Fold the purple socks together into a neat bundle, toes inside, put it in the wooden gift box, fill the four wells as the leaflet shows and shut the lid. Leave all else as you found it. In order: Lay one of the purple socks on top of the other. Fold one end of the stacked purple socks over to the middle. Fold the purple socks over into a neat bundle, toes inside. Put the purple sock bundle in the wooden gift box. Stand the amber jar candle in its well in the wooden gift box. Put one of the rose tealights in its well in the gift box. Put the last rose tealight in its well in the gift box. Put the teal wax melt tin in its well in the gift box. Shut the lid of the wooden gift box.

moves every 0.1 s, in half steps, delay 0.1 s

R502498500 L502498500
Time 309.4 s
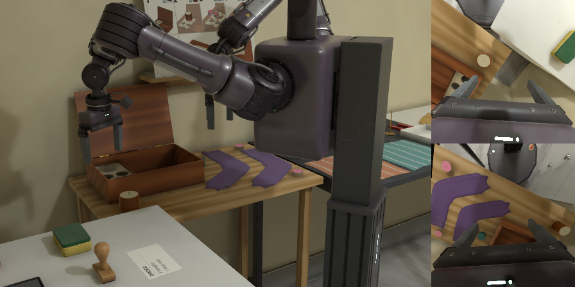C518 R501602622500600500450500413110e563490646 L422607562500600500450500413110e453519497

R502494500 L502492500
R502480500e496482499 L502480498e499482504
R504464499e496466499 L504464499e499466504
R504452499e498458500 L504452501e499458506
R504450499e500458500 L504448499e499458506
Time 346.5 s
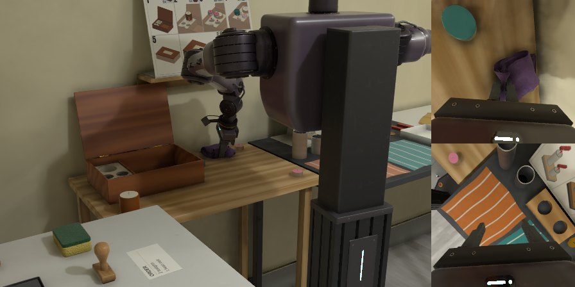C518 R628617683479598502508500600081e681538620 L502653696483594529481468593010e485556615

L504472488507508497500
L506450487511510495500
L508428487517514496500e440458479
L508418483516518498500e441452475
L509420477514520500500e449456475
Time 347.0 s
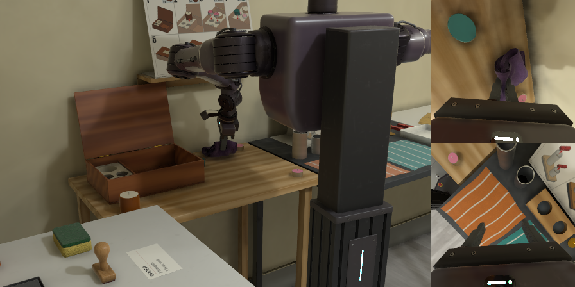C518 R628617684479598502508500600081e681538620 L504643694488592538488461591009e473550611

L506420471514522504500e452456471
L501422464511524510500e455454473
L497422453506526515500
L492426444501528520500
L482432439499530524500
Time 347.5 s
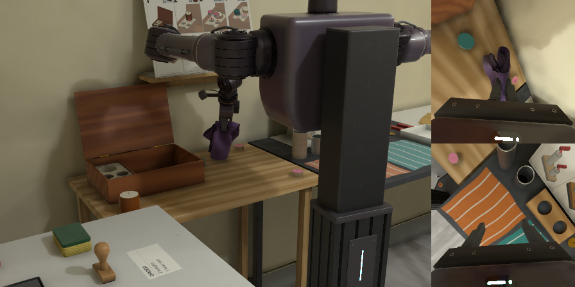C518 R628617683479598502508500600081e681538620 L505621686492587549510452587009e459537602

L471438437496534526500
L455452435492536527500
L439468435488534527500e467466451
L426484439484532526500e469472449
L419494444482530526500e471480449
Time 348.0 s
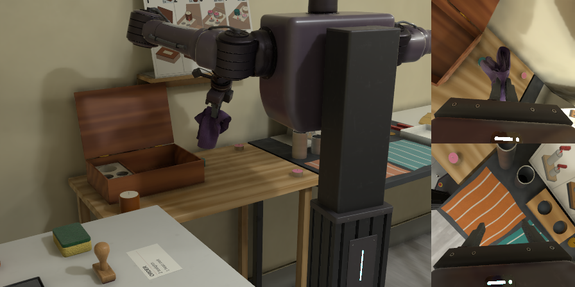C518 R628617683479598502508500600081e681538620 L495607669486587548547463580009e450525590

L419500446482530524500
L419500446482530524500
L421500446482528524500
L424500451485526522500
L443500462488520516500
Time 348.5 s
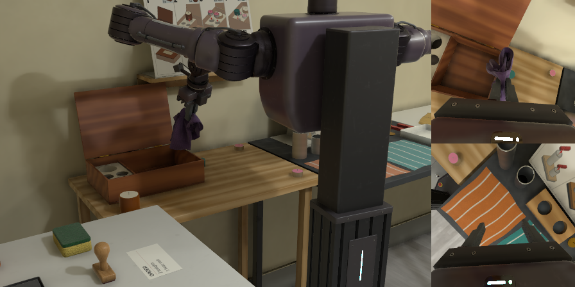C518 R628617683479598502508500600081e681539620 L473606655478590539573489567009e441522575

L461498474492514511500
L480498487
L495500495497504504500
hold
hold
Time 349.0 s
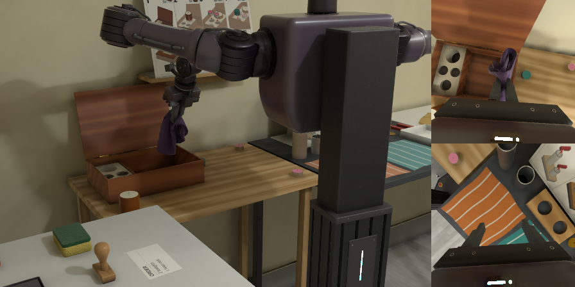C518 R628617683479598502508500600081e681539620 L464606649474590535581500559009e439523568

hold
hold
hold
hold
hold
